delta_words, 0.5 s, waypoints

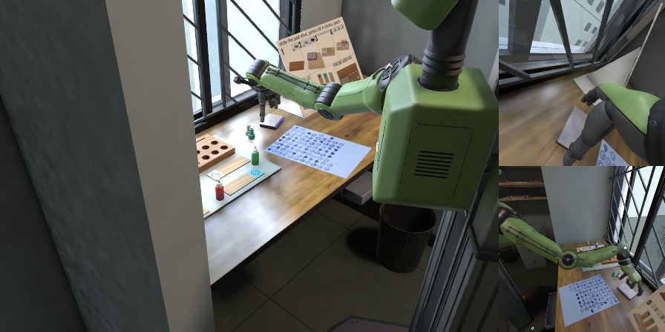R 55 755 1451, 4 100 -2, 38 0 92, 96, tips 15 -12 123, 23 106 124, 6 106 125, -10 40 66. Base. Camera 1552, -1 57 82, 100 2 0

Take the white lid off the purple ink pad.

R right 1 down 34 away 3 tipaway 1 cw 2 tipleft 2t500500500i499500500m499500500r500500501 B500500500
